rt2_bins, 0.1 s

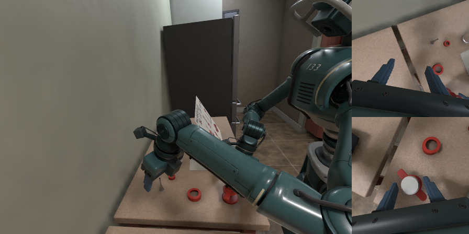R 340 204 84, 30 38 -87, 79 -61 1, 58. L 517 401 215, 41 -12 -90, -29 -96 0, 70. Base. Camera 274 727 555, 42 -83 -36, -91 -41 -10

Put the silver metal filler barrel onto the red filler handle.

0 128 128 130 128 128 128 122 129 126 128 128 128 128 94 128 128 128
